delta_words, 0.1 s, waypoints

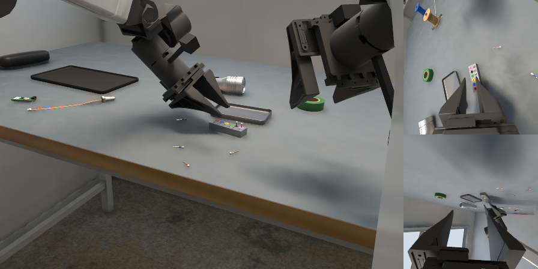R 178 174 531, -26 57 78, -94 2 -34, 75. L 42 237 664, 70 70 -11, -59 49 -64, 22. Camera 1085, 1 40 91, 100 -3 0

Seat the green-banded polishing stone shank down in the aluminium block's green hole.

R right 0 tipaway 0 L left 13 up 1 away 6 tipaway 12 cw 10 tipright 2 close 6
